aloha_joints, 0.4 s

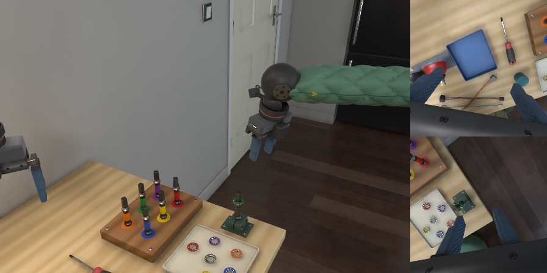R joints 104 40 -95 102 -88 82 -135, 819 -129 1030, 20 6 -98, 28 -96 0, 46. L joints 118 63 -105 100 104 -98 36, 751 447 1108, 0 0 -100, 0 -100 0, 110. Torso joints 572. Camera 151 299 1518, 81 -33 -49, -39 -92 -2
[2.065, 1.097, -1.835, 1.740, 1.814, -1.704, 0.633, 1.00, 1.810, 0.703, -1.664, 1.782, -1.538, 1.437, -2.349, 0.42, 0.572]

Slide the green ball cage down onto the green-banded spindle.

[2.066, 1.096, -1.835, 1.742, 1.815, -1.705, 0.635, 1.00, 1.758, 0.640, -1.677, 1.799, -1.624, 1.355, -2.318, 0.42, 0.572]
